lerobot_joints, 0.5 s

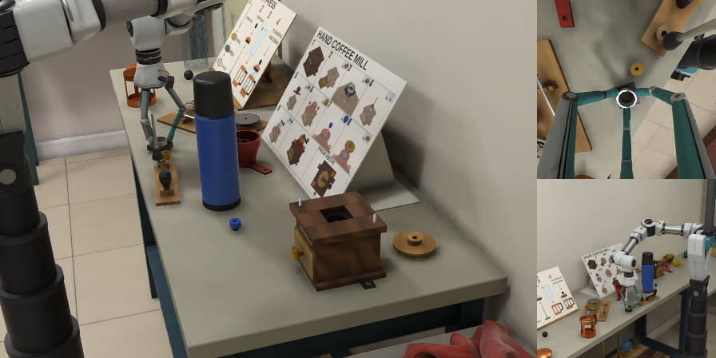R joints 96 -7 -115 84 -82 65 103, 385 200 31, 1 0 -100, -96 27 -1, 34, tips 0 -23 198, 20 12 198, -21 13 198. Torso joints 469. Base. Camera -61 -1370 733, 38 80 -46, 89 -45 -4
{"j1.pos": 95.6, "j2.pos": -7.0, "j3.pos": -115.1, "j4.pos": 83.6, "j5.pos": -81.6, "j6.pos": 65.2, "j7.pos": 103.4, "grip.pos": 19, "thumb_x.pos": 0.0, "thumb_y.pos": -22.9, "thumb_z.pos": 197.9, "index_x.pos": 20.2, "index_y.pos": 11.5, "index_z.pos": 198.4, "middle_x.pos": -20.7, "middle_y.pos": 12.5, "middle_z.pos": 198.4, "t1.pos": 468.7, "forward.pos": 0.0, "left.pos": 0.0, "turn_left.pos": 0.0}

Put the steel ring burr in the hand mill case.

{"j1.pos": 102.2, "j2.pos": 3.2, "j3.pos": -111.2, "j4.pos": 89.0, "j5.pos": -77.0, "j6.pos": 70.3, "j7.pos": 100.7, "grip.pos": 11, "thumb_x.pos": 0.0, "thumb_y.pos": -8.8, "thumb_z.pos": 193.6, "index_x.pos": 1.3, "index_y.pos": 1.0, "index_z.pos": 191.7, "middle_x.pos": -1.1, "middle_y.pos": 0.4, "middle_z.pos": 191.5, "t1.pos": 468.8, "forward.pos": 0.0, "left.pos": -0.1, "turn_left.pos": 0.0}
